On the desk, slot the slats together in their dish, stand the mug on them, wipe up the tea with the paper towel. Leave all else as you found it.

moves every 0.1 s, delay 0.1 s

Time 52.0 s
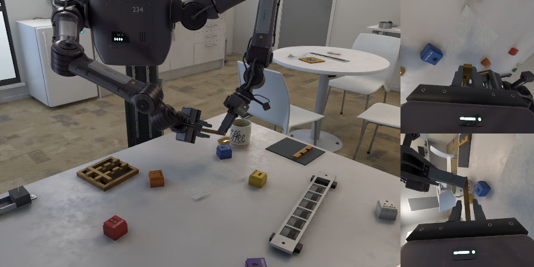C525 R511624533564547561481586453026e400559522 L521624528450581470465450421019e562500588

hold
hold
hold
hold
hold
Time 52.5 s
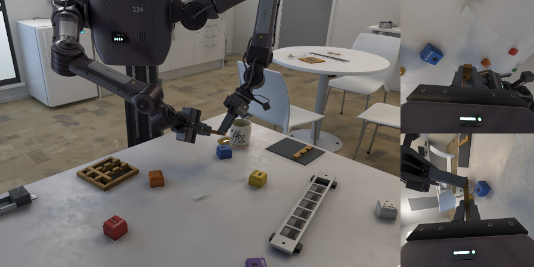C525 R511624533564547561481586453011e400558522 L521624528450581470465450421019e562500588

L499499501500500500510
hold
hold
hold
L500498501
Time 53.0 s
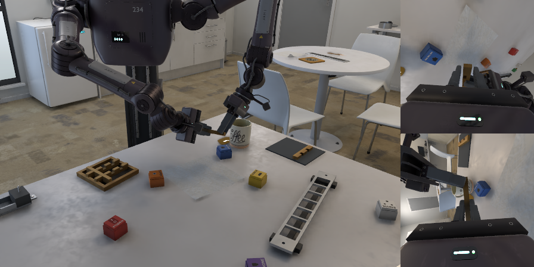C525 R511624533564547561481586453011e400558522 L521624528450581471465450421029e562500588

L502494503
R498500501 L506490505500499500500
R494503499499500500500 L515486507502496498500e490481502
R489507496497501501500 L524486509504492496500e487478503
R475508492493502504500 L528493508506489495500
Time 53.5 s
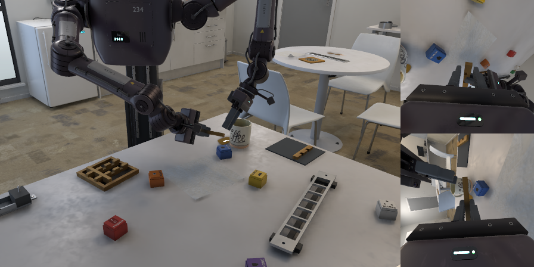C525 R509626532564549559480585452011e399559522 L528618531455584470469454417029e558492590

R461508489488503507500 L528500505507486494500
R452507487486504509500 L528504505508485493500
R449506487485504509500 L528505504508485493500
R448506487484504509500e461477495 L528506504507485492500
R448506487484504510500 L527507505507485492500
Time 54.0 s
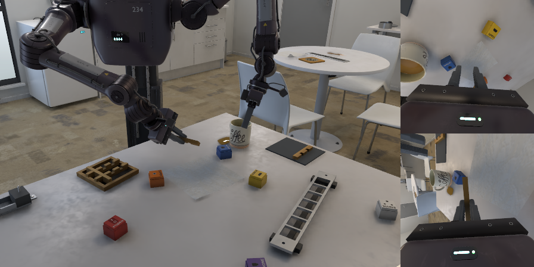C525 R483630524558572538463565434011e375549518 L544621533474593472489469406029e556489590

R448505487484504510500 L526507505508484493500
R447505487484503510500 L526508504508484493500
R447506486484504510500 L526508504508485493500e503506490
R447506486484504510500 L525507504508485493500e503506488
R447507486485504510500 L525507505508485493500
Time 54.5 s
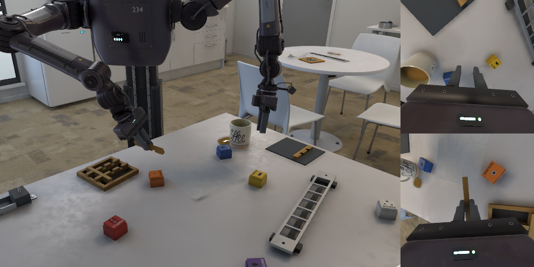C525 R454634516544589509448534421011e356539521 L559625535493598483515484403029e557491586

R448507486485504510500 L526507505507485493500
R449509487484504509500 L526508505507485493500
R452511488485504509500e480494510 L525508506508485493500
R464513491490503507500e488498506 L524508506508485493500
R478514495494502504500e493503503 L525508505508485492500
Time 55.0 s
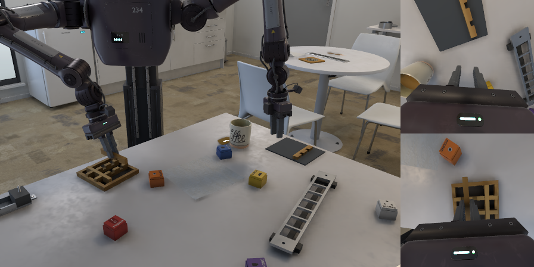C525 R429639509529594482439503421011e344535526 L574630538510600498542494409029e560498581

R490513498497501502500 L525509505508485492500
R496511500 L525510506508485493500
R499507501 L525510506507485493500e506524484
L524511505507485493500e504524482
L521513505507486494500
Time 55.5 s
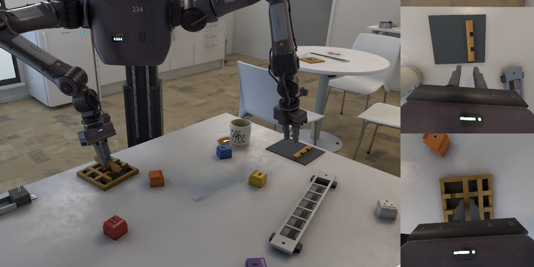C525 R426644508527594479438500421011e344537526 L588636540521596517566499425029e564510573

L516516505506489495500
L509515504503494496500
L502513502
L500506501
hold
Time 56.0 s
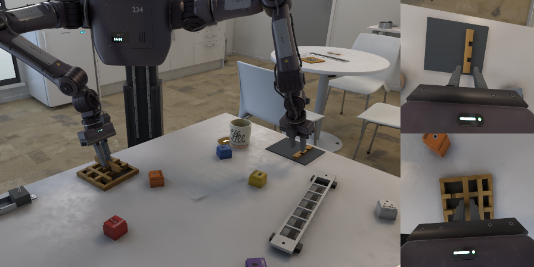C525 R426644508527594479438500421011e344537527 L593644541524594525574500432029e564518567

hold
hold
R498502502502500503500 L498503501
R497504502504500505500 L498507501
R498504501504500506500 L499510501
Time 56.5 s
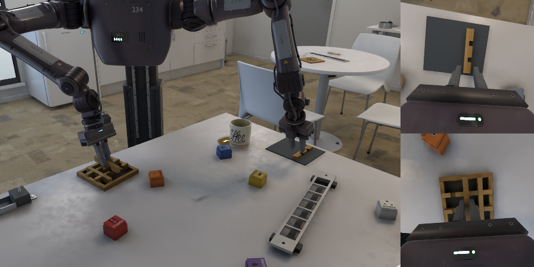C525 R426645509523596482438500421011e346537525 L593646541524594525573499432029e564519566

R499504501504500505500 L500511501
R499504501502500503500 L499509501
R499505502 L498507501
R499504502 L499505501500500500500
R499503501 L499503500
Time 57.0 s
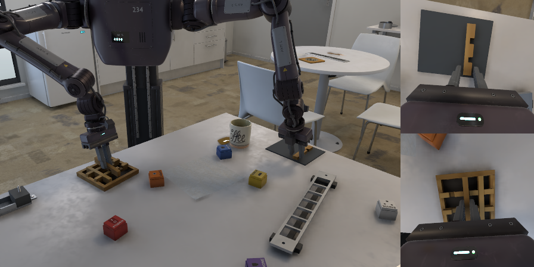C525 R426647509519597485438500421011e350538523 L593651541524594525573500432029e563523563

R501502499 L499501501
R503501498
R502502499499500498500
R500504500497500495500
R498506501495500494500
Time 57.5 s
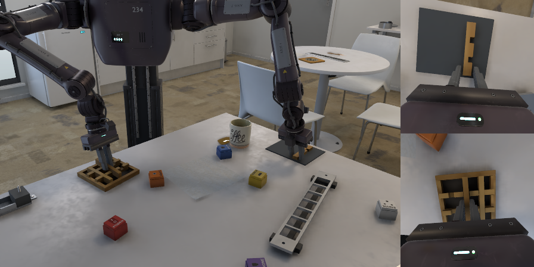C525 R427648508520597484438500421011e351539523 L593652541523594525573500432029e563523563

R498507502495500494500
R498509502
R498508501
R498505501
R498504501500500500500
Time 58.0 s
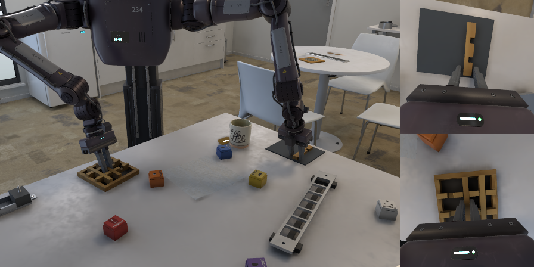C525 R427651508527594479439500421011e346542526 L593652541523594525573500432029e563523562

hold
hold
hold
hold
L499498500
